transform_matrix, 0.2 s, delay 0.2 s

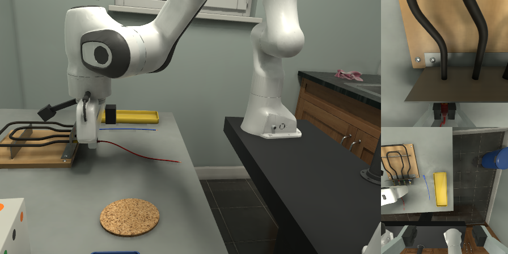R 641 -274 358, 0 0 -100, 0 -100 0, 80. L 603 22 45, -2 0 -100, 6 -100 0, 9. Camera 483 693 341, -14 -93 -35, -99 12 8
right matrix: 1.000 0.001 0.000 0.641 0.001 -1.000 0.000 -0.274 0.000 0.000 -1.000 0.358; gripper: 0.080
left matrix: 0.998 0.058 -0.019 0.603 0.058 -0.998 -0.001 0.022 -0.019 -0.001 -1.000 0.045; gripper: 0.009

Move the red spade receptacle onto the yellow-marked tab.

left matrix: 0.998 0.059 -0.019 0.613 0.058 -0.998 -0.001 0.022 -0.019 0.000 -1.000 0.045; gripper: 0.000
